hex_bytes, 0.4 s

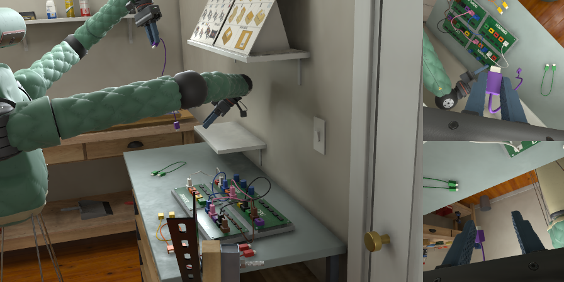R -45 469 1882, -70 71 2, -2 0 -100, 50. L -222 131 1856, 22 94 -24, -66 33 68, 19. Base. Camera 745, -1 28 96, 100 5 0

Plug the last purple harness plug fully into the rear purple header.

8047F97FA8008008008BF8017FC801800800800FFF800800800
